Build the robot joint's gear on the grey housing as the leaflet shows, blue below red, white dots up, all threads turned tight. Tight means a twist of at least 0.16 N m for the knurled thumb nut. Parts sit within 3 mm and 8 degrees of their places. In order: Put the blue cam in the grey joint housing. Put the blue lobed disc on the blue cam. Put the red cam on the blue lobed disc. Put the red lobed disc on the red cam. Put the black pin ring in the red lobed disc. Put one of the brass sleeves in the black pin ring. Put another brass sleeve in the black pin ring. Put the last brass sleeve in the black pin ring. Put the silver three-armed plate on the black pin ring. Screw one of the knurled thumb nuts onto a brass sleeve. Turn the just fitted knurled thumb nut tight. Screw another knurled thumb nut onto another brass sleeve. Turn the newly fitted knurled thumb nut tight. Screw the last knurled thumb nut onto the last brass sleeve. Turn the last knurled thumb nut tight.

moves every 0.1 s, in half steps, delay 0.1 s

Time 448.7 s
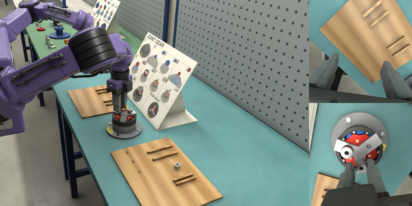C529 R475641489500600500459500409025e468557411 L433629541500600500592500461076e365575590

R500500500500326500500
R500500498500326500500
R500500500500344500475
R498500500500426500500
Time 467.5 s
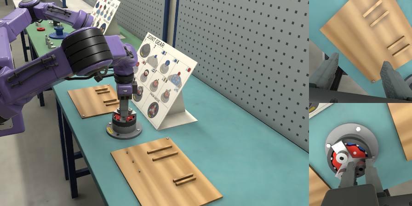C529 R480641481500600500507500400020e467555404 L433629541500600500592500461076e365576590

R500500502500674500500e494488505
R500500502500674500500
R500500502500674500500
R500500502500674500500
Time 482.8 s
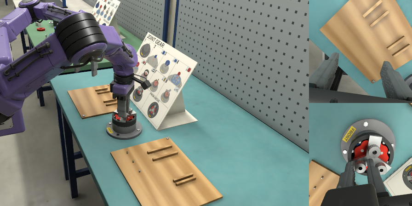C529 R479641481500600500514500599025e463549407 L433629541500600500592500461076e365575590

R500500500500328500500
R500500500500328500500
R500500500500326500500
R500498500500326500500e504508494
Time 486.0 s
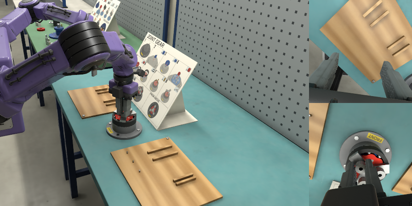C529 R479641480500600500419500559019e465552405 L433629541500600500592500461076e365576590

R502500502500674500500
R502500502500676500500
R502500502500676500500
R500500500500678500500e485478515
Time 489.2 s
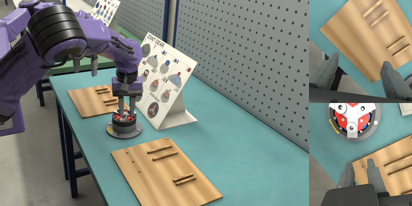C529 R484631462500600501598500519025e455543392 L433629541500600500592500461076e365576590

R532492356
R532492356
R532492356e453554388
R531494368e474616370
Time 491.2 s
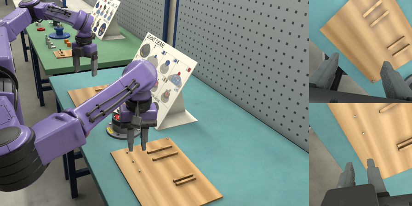C529 R495629416500600500598500519025e444585350 L433629541500600500592500461076e365575590

hold
hold
hold
hold
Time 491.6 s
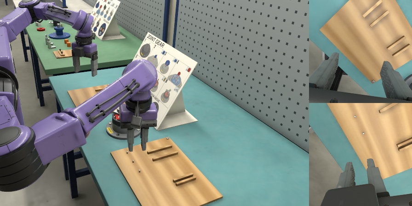C529 R495629416500600500598500519025e444585350 L433629541500600500592500461076e365575590

done
